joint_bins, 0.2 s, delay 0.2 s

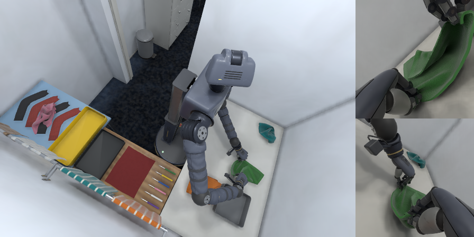R joints 49 42 -85 75 114 -30 -68, 523 -159 888, 5 13 -99, 36 92 14, 0, tips 16 40 125, 22 53 126, 4 49 126, -12 47 122, -27 49 109. L joints 9 -1 -35 66 -33 -30 49, 529 6 798, 25 -5 -97, -95 17 -25, 0, tips 14 -45 123, 21 -49 125, 3 -48 126, -12 -47 122, -28 -49 109. Torso joints 889. Base. Camera 48 -497 2085, -10 38 -92, 85 51 12

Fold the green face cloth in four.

128 128 128 127 128 128 127 0 128 128 128 128 128 128 128 128 128 128 128 128 128 128 128 128 134 124 144 145 114 116 0 128 128 128 128 128 128 128 128 128 128 128 128 128 128 128 128 128 128 128
